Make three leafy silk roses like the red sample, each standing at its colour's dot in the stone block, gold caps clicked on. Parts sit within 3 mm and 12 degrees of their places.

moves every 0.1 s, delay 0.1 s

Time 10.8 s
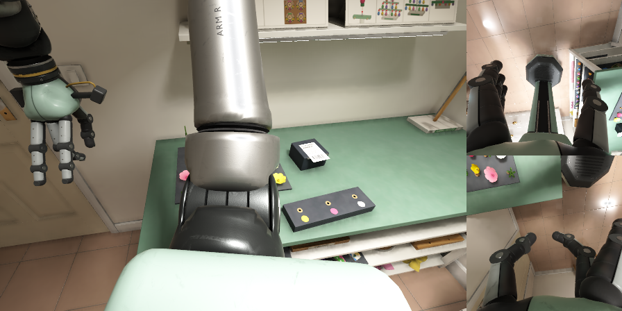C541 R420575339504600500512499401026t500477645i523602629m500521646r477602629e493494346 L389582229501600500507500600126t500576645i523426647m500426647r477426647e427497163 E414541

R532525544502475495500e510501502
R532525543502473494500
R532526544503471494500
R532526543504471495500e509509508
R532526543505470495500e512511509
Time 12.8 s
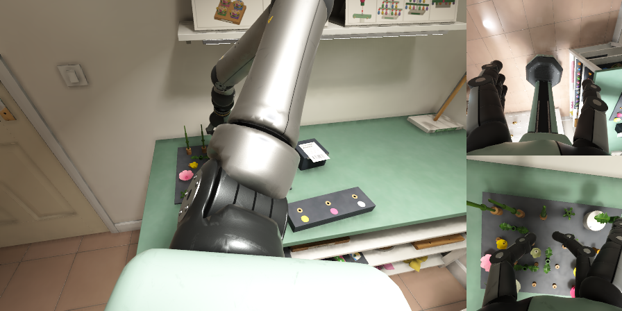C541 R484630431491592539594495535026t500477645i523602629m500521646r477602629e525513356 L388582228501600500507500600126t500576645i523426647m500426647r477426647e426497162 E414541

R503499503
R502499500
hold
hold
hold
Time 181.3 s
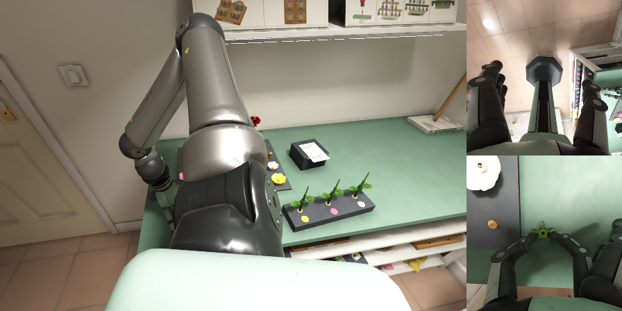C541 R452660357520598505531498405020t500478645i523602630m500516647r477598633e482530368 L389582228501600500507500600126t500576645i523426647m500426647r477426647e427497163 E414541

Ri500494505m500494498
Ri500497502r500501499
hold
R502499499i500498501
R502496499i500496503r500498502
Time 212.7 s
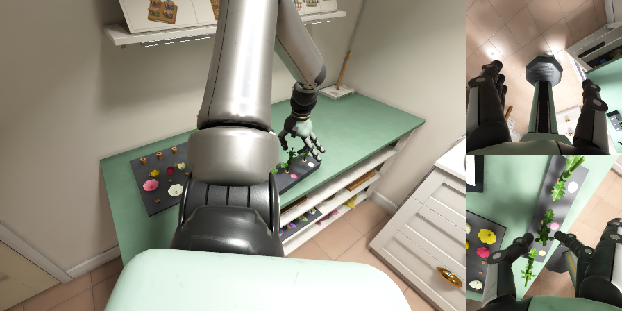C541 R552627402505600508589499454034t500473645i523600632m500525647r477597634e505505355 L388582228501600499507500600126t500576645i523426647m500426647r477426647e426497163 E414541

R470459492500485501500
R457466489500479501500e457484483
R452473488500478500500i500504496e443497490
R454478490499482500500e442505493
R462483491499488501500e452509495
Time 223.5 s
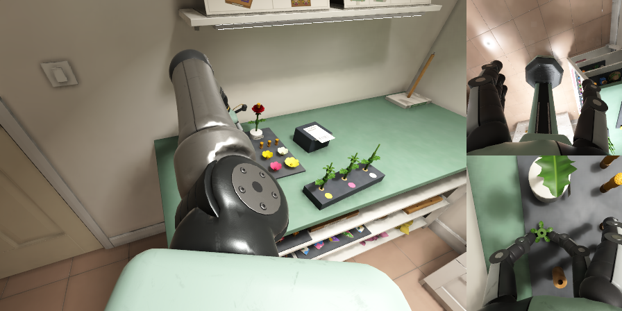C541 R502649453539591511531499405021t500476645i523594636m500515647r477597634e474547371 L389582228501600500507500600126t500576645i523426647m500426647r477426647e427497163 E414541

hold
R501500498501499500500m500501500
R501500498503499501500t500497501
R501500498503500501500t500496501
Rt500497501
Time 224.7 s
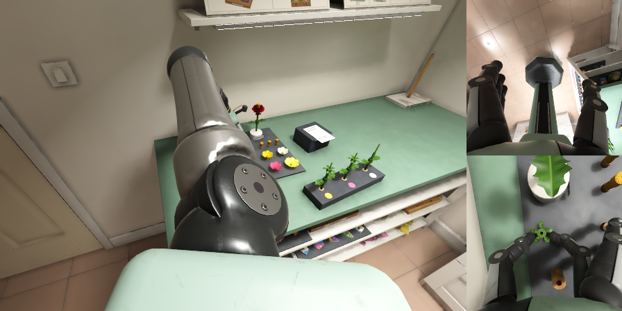C541 R502649453539591514531502405021t500476645i523600631m500515647r477601631e474545370 L389582228501600500507500600126t500576645i523426647m500426647r477426647e427497163 E414541

R501500500t500502499m500496498
R501500500t500502499i500498502m500494497r500497502
Rt500503499i500496503m500492498r500496504
Rt500504499i500495504m500493498r500495504
Ri500496503r500494505
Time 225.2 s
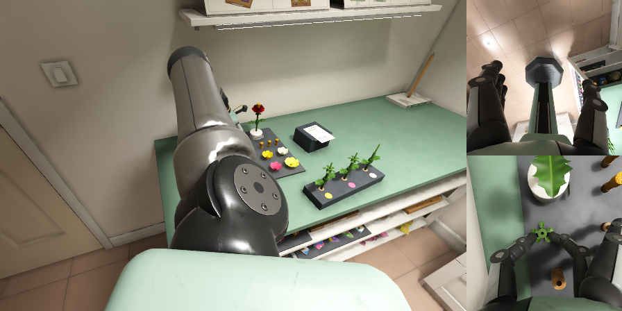C541 R502649453539591514531501405019t500478645i523600631m500514646r477600632e474545370 L389582228501600500507500600126t500576645i523426647m500426647r477426647e427497163 E414541

Ri500494504
hold
R500496499i500495503
R501492499
R500485498
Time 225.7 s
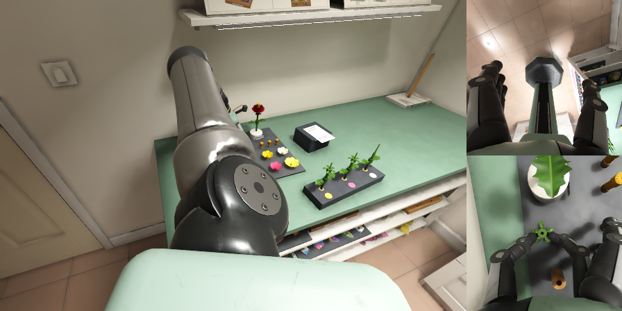C541 R502649453539591514531502405018t500478645i523593637m500514647r477594636e474544370 L389582228501600500507500600126t500576645i523426647m500426647r477426647e427497163 E414541

R499477496
R490472487500500501500
R479473472500501501500
R477473459500501501500
R486473452499502501500
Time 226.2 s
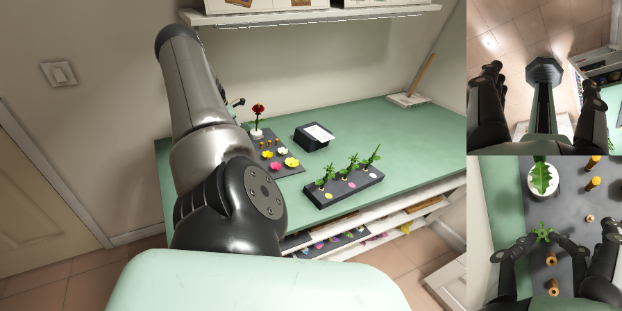C541 R497638447538592514531502405018t500478645i523591637m500514647r477594636e469531365 L389582228501600499507500600126t500576645i523426647m500426647r477426647e427497162 E414541

R506473454499502501500
R532474464499502501500
R550476474499502502500e514474489
R558477480499502502500
R559478483499502501500
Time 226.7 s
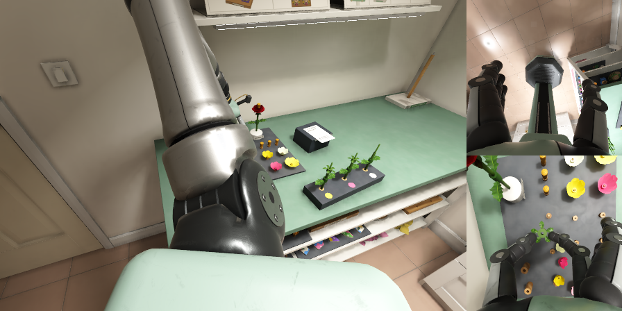C541 R505624427536592513528503404018t500478645i523591637m500514647r477594636e469510354 L389582228501600500507500600126t500576645i523426647m500426647r477426647e427497163 E414541

R558478484499502501500
R558478484499502501500
R560478484499502502500
R559478484499502502500e524493500
R560478483499502501500e524495500
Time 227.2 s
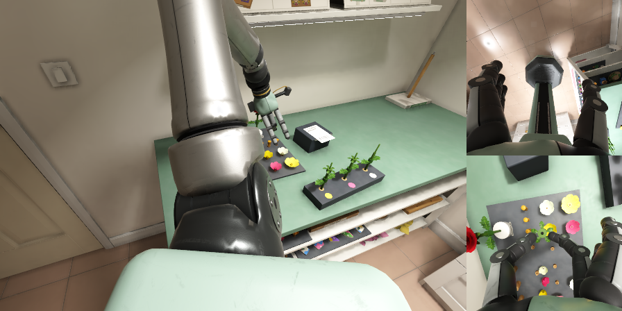C541 R536613419533594511525502403018t500478645i523591637m500514647r477594636e482502352 L389582228501600500507500600126t500576645i523426647m500426647r477426647e427497163 E414541

R558478484499502501500e526496500
R558478484e529496500
R559478484500502501500e532497499
R558479484500502502500e534499498
R560480482
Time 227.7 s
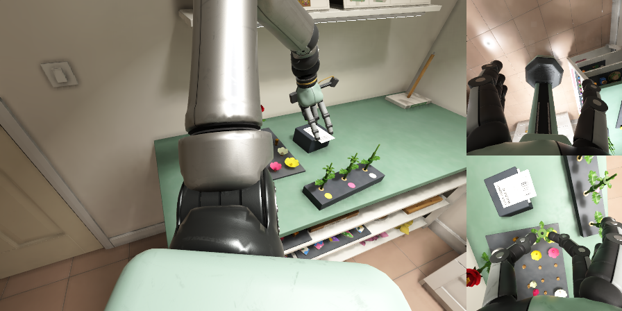C541 R567602411531595508522502402018t500478645i523591637m500514647r477594636e497499351 L388582228501600500507500600126t500576645i523426647m500426647r477426647e426497163 E414541

R559483481499501501500
R556495479499502501500
R552511475
R543525474500501500500
R534531475500501500500
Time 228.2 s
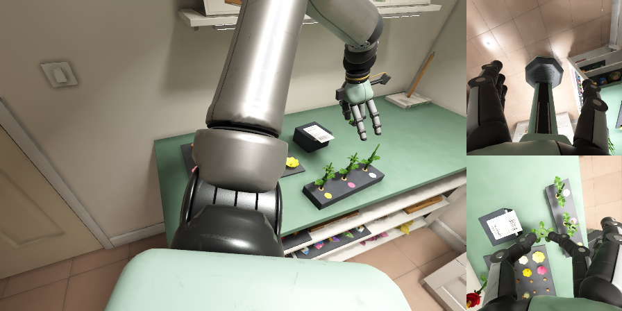C541 R597597401528596507519501402018t500478645i523591637m500514647r477594636e517501350 L388582228501600500507500600126t500576645i523426647m500426647r477426647e426497163 E414541

R526526479
R521516483
R515506489
R507501495
R502500498
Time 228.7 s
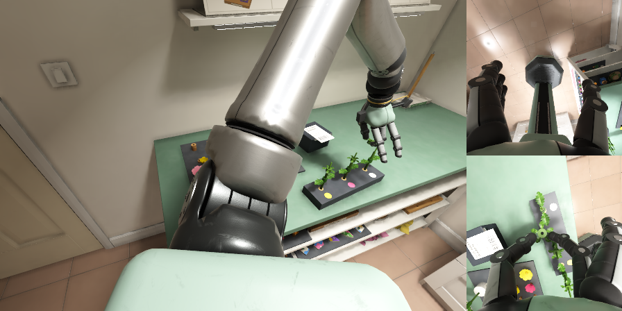C541 R610609391528596507518501402018t500478645i523591637m500514647r477594636e533503344 L388582228501600500507500600126t500576645i523426647m500426647r477426647e426497163 E414541

hold
hold
hold
R501499499
hold
hold
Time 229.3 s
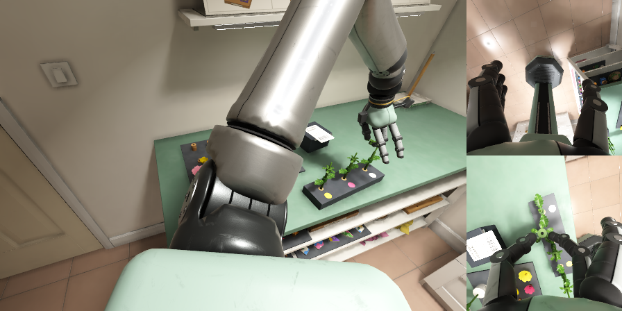C541 R611609391528596506518501402018t500478645i523591637m500514647r477594636e534503343 L388582228501600500507500600126t500576645i523426647m500426647r477426647e426497163 E414541

hold
hold
hold
R501500499
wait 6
R509501502501500497500
R517502505501500494500
R520502505501500493500
R517502504501500494500
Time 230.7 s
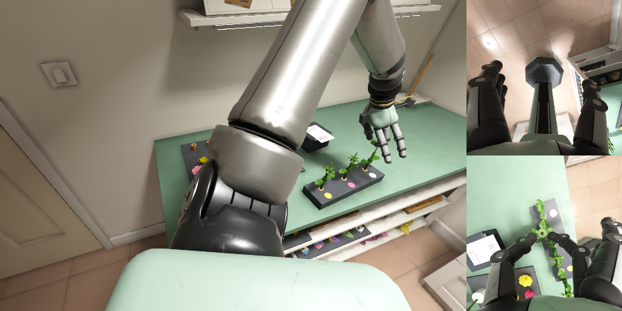C541 R615609392532594507518501402018t500478645i523591637m500514647r477594636e536504344 L388582228501600500507500600126t500576645i523426647m500426647r477426647e426497163 E414541

R512501503501500496500
R506500501501500498500
hold
R501499499
hold
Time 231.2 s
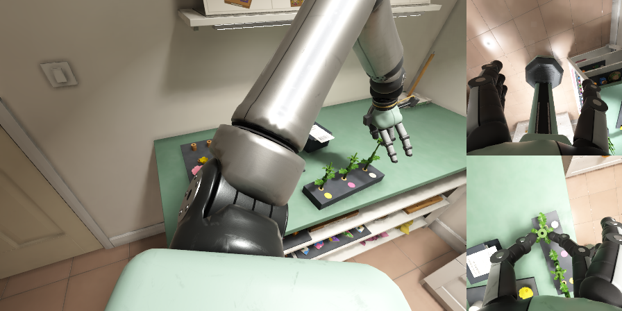C541 R620610394538592508519501402018t500478645i523591637m500514647r477594636e538506344 L388582228501600500507500600126t500576645i523426647m500426647r477426647e426497163 E414541

hold
R501500499
R501501498
R501503498
R501504499
R501505499
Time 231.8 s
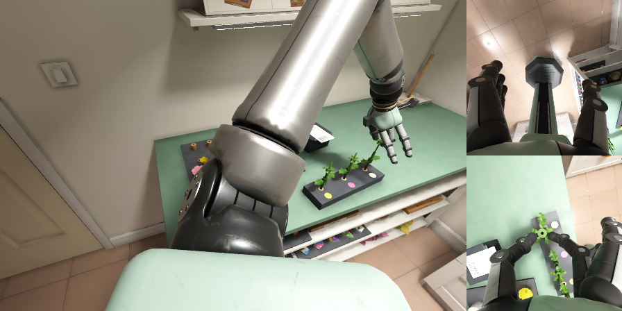C541 R620611394538592509519501402018t500478645i523591637m500514647r477594636e538507344 L388582228501600500507500600126t500576645i523426647m500426647r477426647e426497163 E414541

R500505499
R500505499
R501504499
R501504499
R501505499
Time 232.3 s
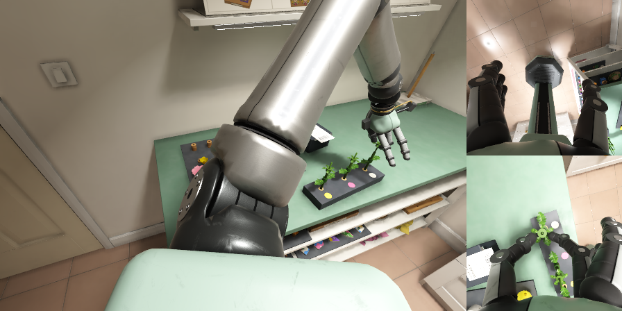C541 R620614394538592508518501402018t500478645i523591637m500514647r477594636e540508344 L388582228501600500507500600126t500576645i523426647m500426647r477426647e426497163 E414541

R500505499
R500504499
R500505499
R501505499
R501505499
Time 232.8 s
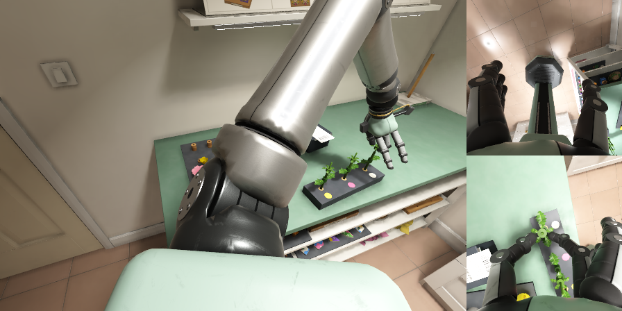C541 R620617394538592508519501402018t500478645i523591637m500514647r477594636e541509344 L388582228501600500507500600126t500576645i523426647m500426647r477426647e426497163 E414541

R501505499
R500505499
R501504499
R501503499
hold
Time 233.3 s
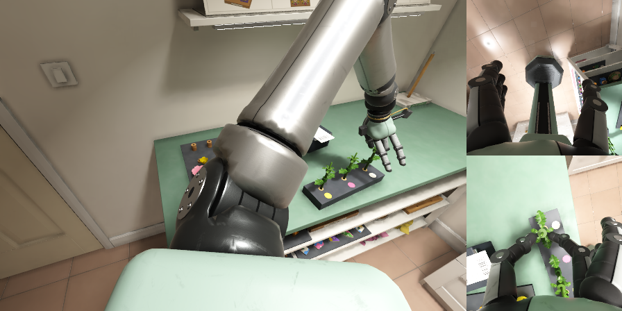C541 R620620394538592509519501402018t500478645i523591637m500514647r477594636e542511344 L388582228501600500507500600126t500576645i523426647m500426647r477426647e426497163 E414541

R500500499
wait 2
Rt500502499m500497499
Rt500501500m500499500
Rt500499500m500501500
Rt500499500
Rt500498500m500501500
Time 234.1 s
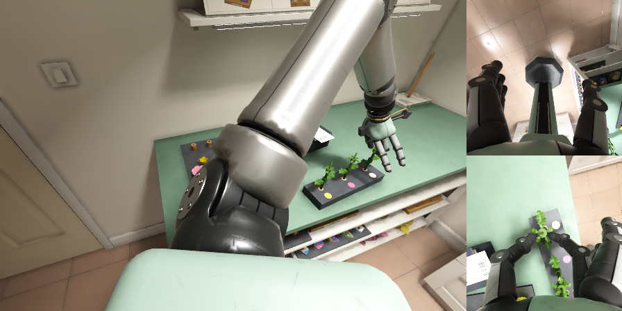C541 R620620394538592509519501402020t500477645i523591637m500515647r477594636e542511344 L388582228501600500507500600126t500576645i523426647m500426647r477426647e426497163 E414541

Rm500501500
Rt500495500i500501500m500505500r500501500
Rt500494500i500506496m500509500r500504496
Rt500496500i500508494r500506495
Rt500499500i500508494r500504497
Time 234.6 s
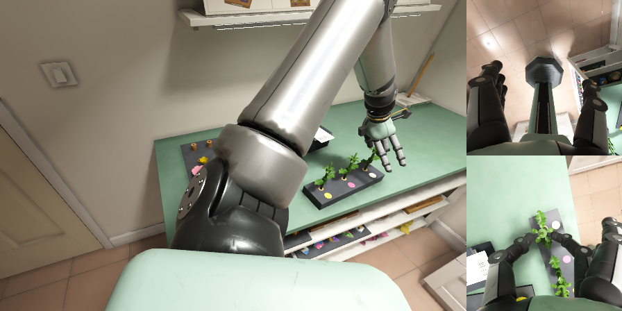C541 R620620394538592509519501402029t500473645i523593636m500520647r477595636e542511344 L388582228501600500507500600126t500576645i523426647m500426647r477426647e426497163 E414541

Rt500501500
Rt500502500i500504497r500504497
Rr500504496
hold
Rr500504496
Rr500504496
Rr500504496
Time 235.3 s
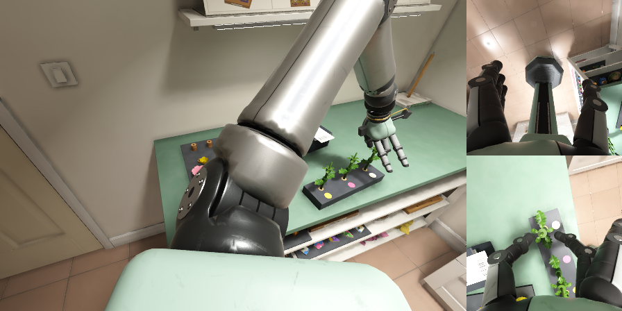C541 R620620394538592509519501402034t500473645i523603629m500525647r477598633e542511344 L388582228501600500507500600126t500576645i523426647m500426647r477426647e426497163 E414541

R501493499t500497500m500503500
R501481499t500494500m500506500
R492471500500504501500t500491500m500509500
R476468503499510503500t500489500m500511500r500504496
R459475507498517506500t500491500m500509500
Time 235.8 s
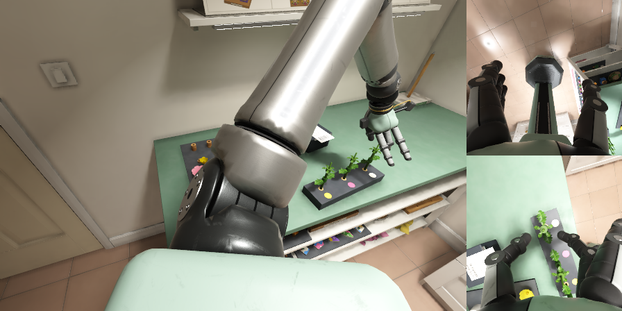C541 R617612394538592507514501401047t500467645i523603629m500531647r477598633e540507343 L388582228501600500507500600126t500576645i523426647m500426647r477426647e426497163 E414541

R447489510499523509500
R440499512499526510500
R438503512500525510500r500504496
R440510511500520509500
R441518510500512506500t500499500
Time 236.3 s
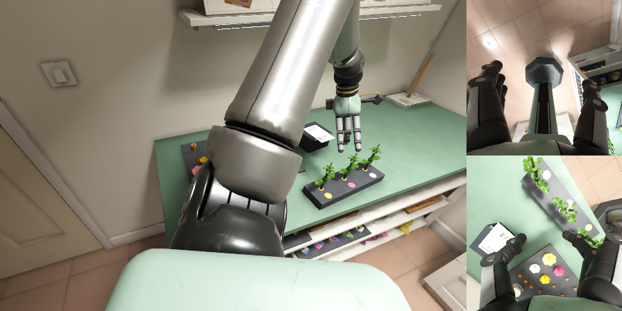C541 R588608399523597493473499404061t500460645i523603629m500539647r477598633e530501344 L388582228501600499507501600126t500576645i523426647m500426647r477426647e426497163 E414541

R444529509500505503500
R449537508r500504496e495511513
R457541507
R464540506
R475534504
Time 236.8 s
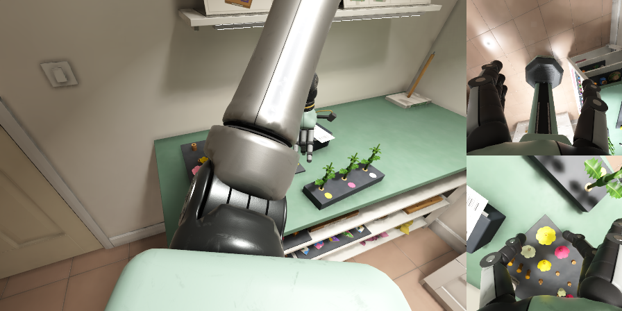C541 R560626404519598491466498406061t500460645i523603629m500539647r477597634e527505349 L388582228501600500507500600126t500576645i523426647m500426647r477426647e426497163 E414541

R486526502r500504497
R496516500
R500507499
R501501499r500504496
hold
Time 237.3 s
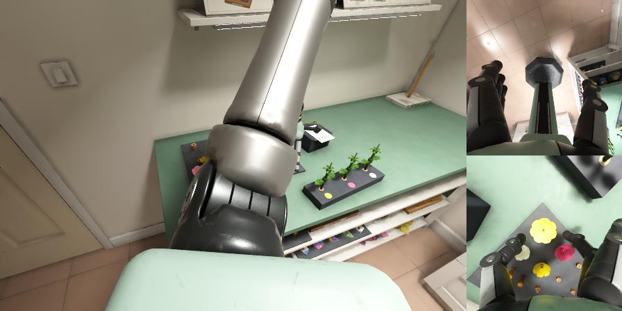C541 R555636405519598491466498406061t500460645i523603629m500539647r477600632e526512355 L388582228501600500507500600126t500576645i523426647m500426647r477426647e426497163 E414541

Rr500504497
Rr500502498
Rr500503497
hold
hold
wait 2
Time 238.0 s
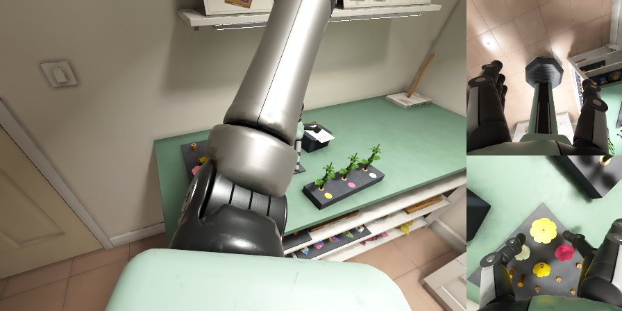C541 R555636405519598491466498406061t500460645i523603629m500539647r477603629e526512355 L388582228501600500507500600126t500576645i523426647m500426647r477426647e426497163 E414541

R500504500501500500500
R500509500
R500514500
R500516500
R500514500
R501511499
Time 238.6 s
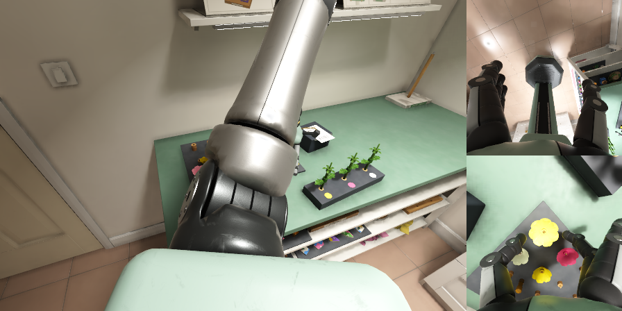C541 R554642406519598492466498406061t500460645i523603629m500539647r477603629e527515357 L388582228501600500507500600126t500576645i523426647m500426647r477426647e426497163 E414541

R501507499
R501503499t500502500m500498500
Rt500505500m500495500
hold
Rt500505500m500495500
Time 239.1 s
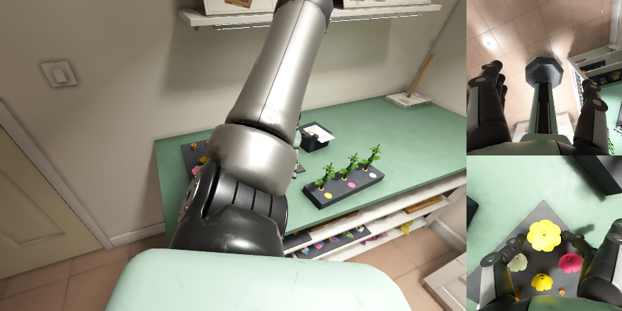C541 R554646406519598492466499406058t500461645i523603629m500537647r477603629e527518358 L388582228501600500507500600126t500576645i523426647m500426647r477426647e426497163 E414541

Rt500505500m500494500
Rt500501499m500498499
Rt500504499i500499501m500493498r500497502
Ri500496504r500494505
Rt500505499i500494505m500493499r500494505
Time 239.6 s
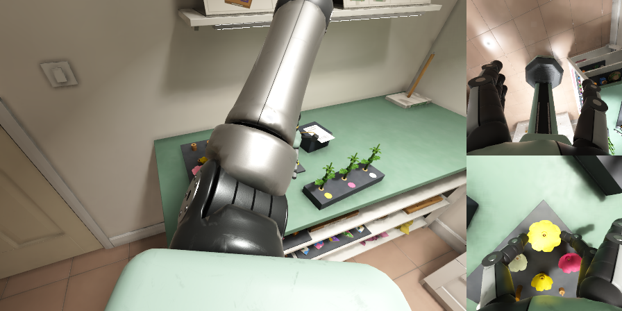C541 R554646406519598492466499406051t500464645i523602630m500533646r477601630e527518358 L388582228501600500507500600126t500576645i523426647m500426647r477426647e426497163 E414541

Ri500494505r500495504
Ri500495504r500494505
Ri500495504r500493505
hold
Ri500498501r500495503
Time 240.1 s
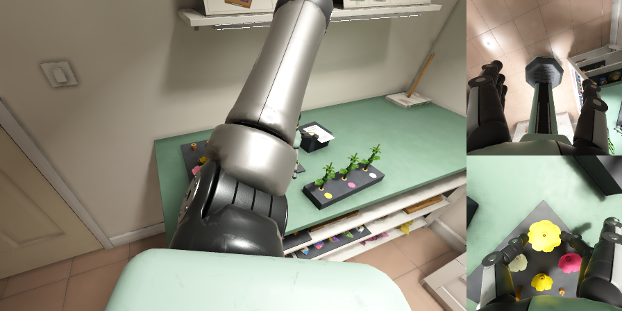C541 R554646406519598492466499406050t500465645i523594636m500533646r477592638e527518358 L388582228501600500507500600126t500576645i523426647m500426647r477426647e426497163 E414541

R501495499i500500499r500496502
R501489499i500500499r500497502
R501479497501501500500i500496502
R503469494501504500500i500494504
R508458484500511500500
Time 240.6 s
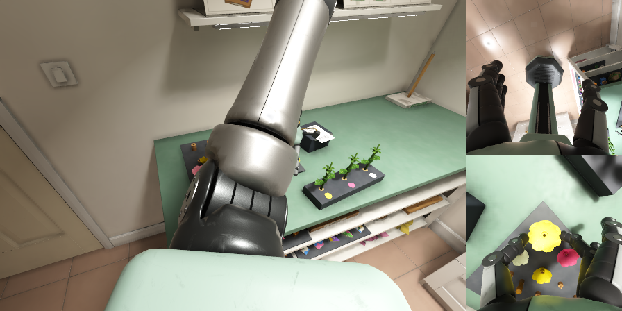C541 R555639405519598492465499406050t500465645i523590638m500533646r477587640e527515356 L388582228501600499507500600126t500576645i523426647m500426647r477426647e426497163 E414541

R513452473499518501500
R517448466500524501500
R518450464500526501500e501467467
R517459467500521500500e474470482
R514470472499514500500e455479497
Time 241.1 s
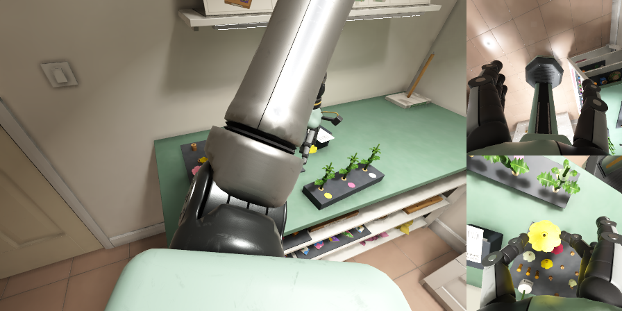C541 R562614390515598486433500425050t500465645i523586641m500533646r477587641e529498341 L388582228501600500507500600126t500576645i523426647m500426647r477426647e426498163 E414541

R511477475499510500500e457488502
R510487477500506501500e475494501
R510497479500503501500e490497501
R508501486e496500502
R504501494e496502503
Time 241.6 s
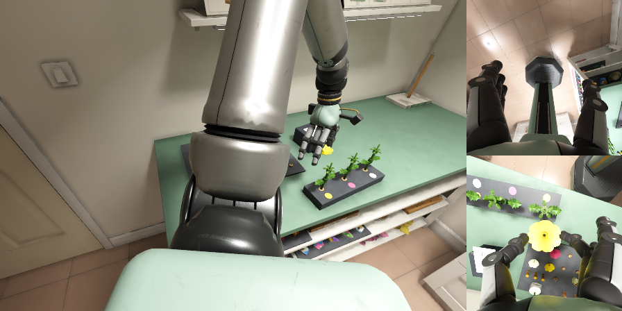C541 R567607378513598484424499435050t500465645i523586641m500533646r477587641e513490339 L388582228501600500507500600126t500576645i523426647m500426647r477426647e426497163 E414541

Re497502503
hold
hold
hold
hold
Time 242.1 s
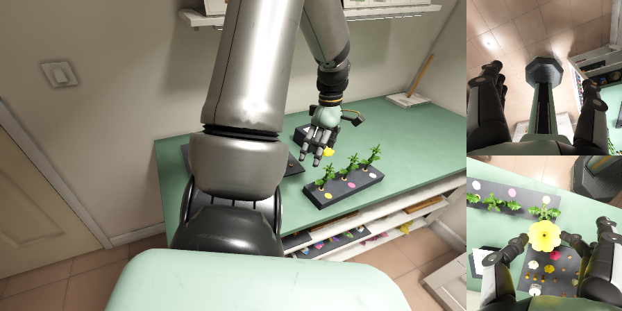C541 R567608378513598483424499435050t500465645i523586641m500533646r477587641e512491340 L388582228501600500507500600126t500576645i523426647m500426647r477426647e426497163 E414541

hold
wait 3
R506501492501500499500e496501503
R511502485e491502505
R512502484501500498500e490504507
R511501486502500498500e490504507
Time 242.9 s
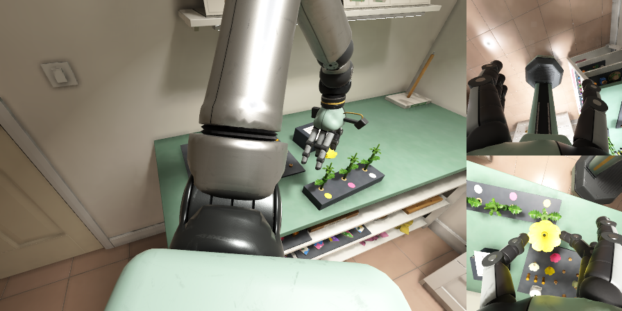C541 R570608375514598484424500435050t500465645i523586641m500533646r477587641e510491341 L388582228501600500507500600126t500576645i523426647m500426647r477426647e426497163 E414541

R508501490e492504506
R504500495e495504505
R502500497
hold
hold
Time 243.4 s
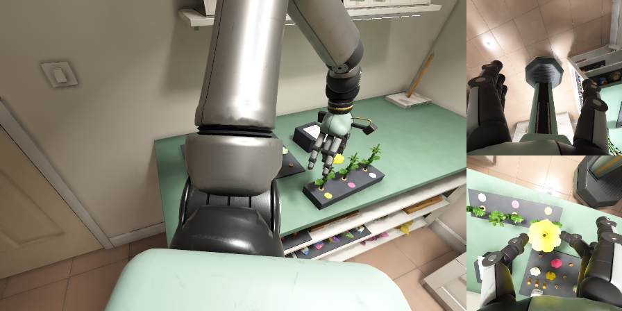C541 R573609371516598486424503435050t500465645i523586641m500533646r477587641e507493344 L388582228501600500507500600126t500576645i523426647m500426647r477426647e426497163 E414541

hold
R501500500
R501501500e496503505
R501502499e494505508
R501504499e495506508
R500505499e497505506
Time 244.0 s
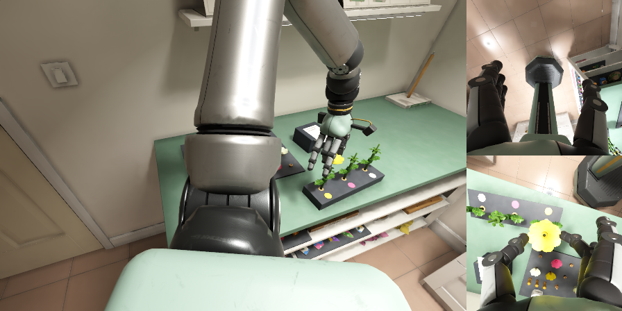C541 R573610371516598486424503435050t500465645i523586641m500533646r477587641e506494346 L388582228501600500507500600126t500576645i523426647m500426647r477426647e426497163 E414541

R501504499
R501504499
R501504499
R501504499
R501504499
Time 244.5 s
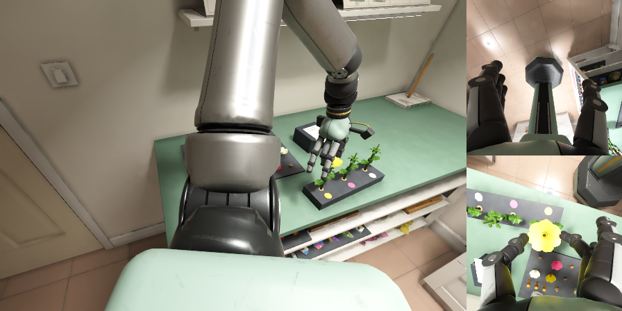C541 R573613371516598486424503435050t500465645i523586641m500533646r477587641e505496348 L388582228501600500507500600126t500576645i523426647m500426647r477426647e426497163 E414541

R501504499
R501505499
R501505499
R501504499
R501503499
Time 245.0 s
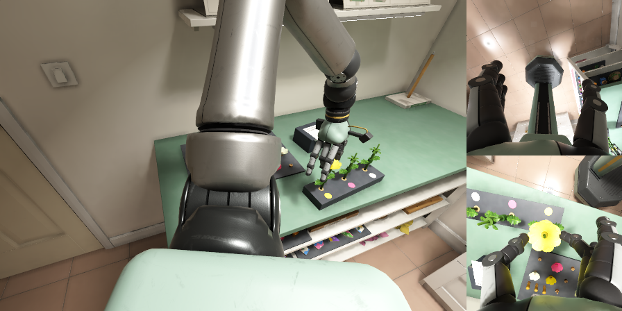C541 R573615371515598486424503435050t500465645i523586641m500533646r477587641e506497349 L388582228501600500507500600126t500576645i523426647m500426647r477426647e426497163 E414541

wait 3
Rt500502500m500497500
Rt500501500m500499500
Rt500499500m500501500
Rt500499500
Rt500498500m500501500
Rm500501500
Rt500496500m500504500
Ri500502499m500504500r500502499
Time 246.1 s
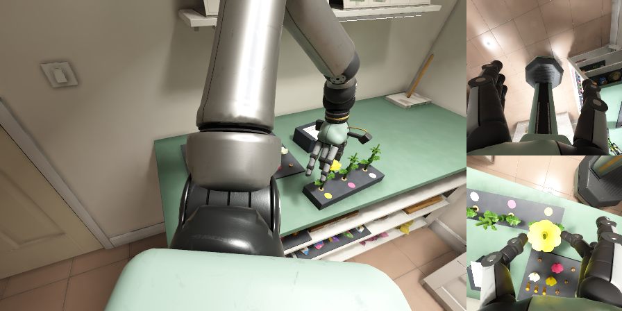C541 R573616371516598486424503435054t500463645i523586641m500535647r477587641e507498349 L388582228501600500507500600126t500576645i523426647m500426647r477426647e426497163 E414541

Ri500509494r500509494
Ri500512492r500511492
Ri500511492r500511492
Ri500507494r500508494
Ri500504497r500505496
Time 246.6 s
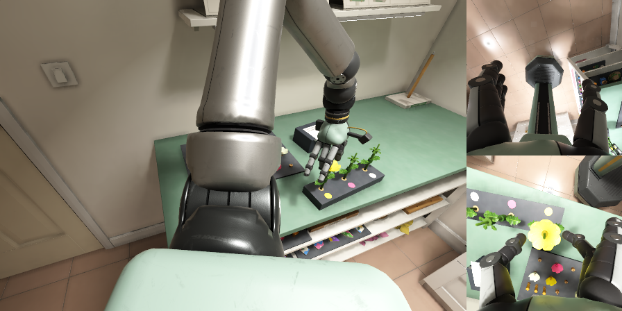C541 R573616371516598486424503435061t500460645i523598633m500538647r477597634e507498349 L388582228501600500507500600126t500576645i523426647m500426647r477426647e426497163 E414541

Ri500504496
Rr500501499
hold
hold
hold
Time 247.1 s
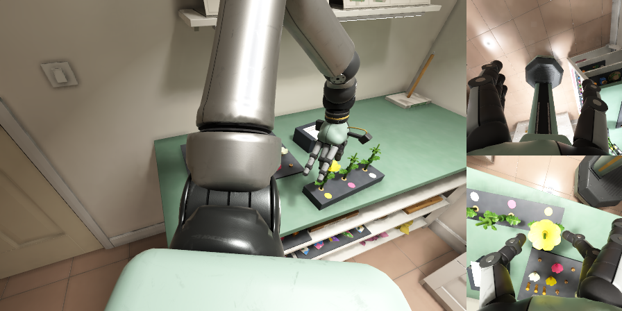C541 R573616371516598486424503435061t500460645i523602629m500538647r477601630e507498349 L388582228501600500507500600126t500576645i523426647m500426647r477426647e426497163 E414541

R500488499r500502498
R497477499500499500500
R480478503498497498500e470494496
R461488508496495497500e453502503
R447501512494492496500e447506504
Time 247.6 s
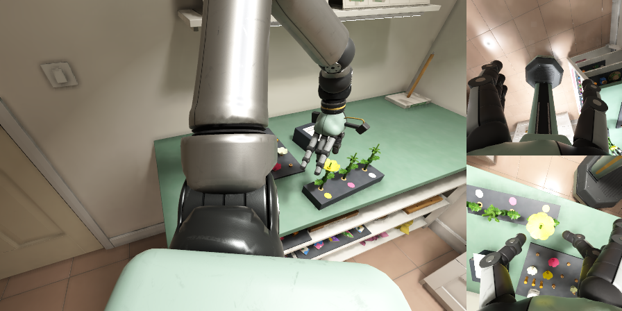C541 R567609372518597484426503433061t500460645i523603629m500538647r477601631e500495347 L388582228500600500507500600126t500576645i523426647m500426647r477426647e426497163 E414541

R442510513493490495500
R441514512492489494500
R442513511492488493500
R440513511493488493500
R440514512494490494500e467508492
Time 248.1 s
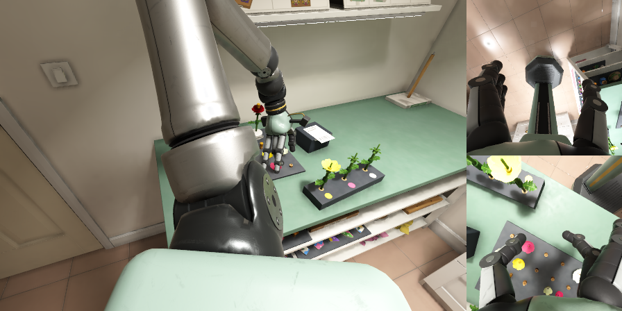C541 R536615378534591476441501419061t500460645i523603629m500538647r477601631e473499347 L388582228501600500507500600126t500576645i523426647m500426647r477426647e426497163 E414541

R442514512495492495500e492499494
R442513512496494496500e498499497
R441512512498496498500e493504500
R442513511e498506506
R443513511e509507512
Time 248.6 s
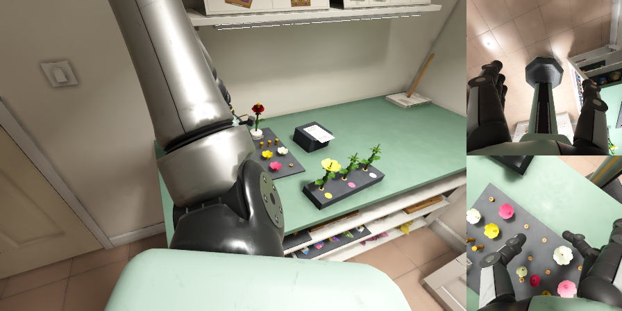C541 R505622385544586475451499413061t500460645i523603629m500538647r477601631e464501344 L389582228501600500507500600126t500576645i523426647m500426647r477426647e427497163 E414541

R443513511e512512517
R443513511e504518518
R442513511
R448513510
R457514508
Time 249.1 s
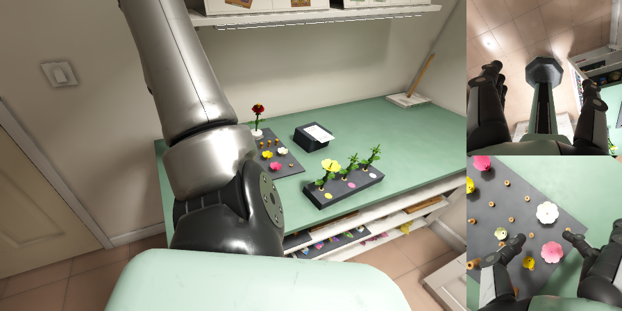C541 R473629391544586474451499413061t500460645i523603629m500538647r477601631e465508351 L389582228501600500507500600126t500576645i523426647m500426647r477426647e427497163 E414541

R474515504
R491514502
R499509500
R501504499
R500500499
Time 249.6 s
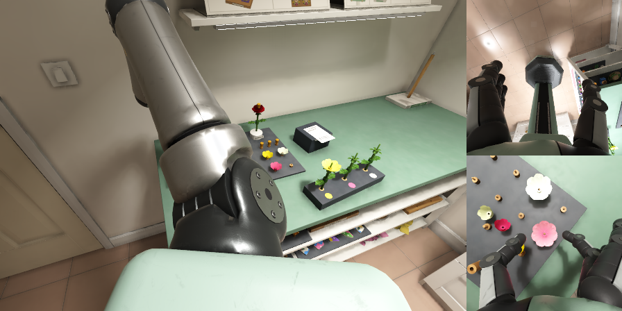C541 R464636393544586474451499413061t500460645i523603629m500538647r477601631e459518354 L389582228501600500507500600126t500576645i523426647m500426647r477426647e427497162 E414541

hold
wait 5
R501498499
hold
hold
hold
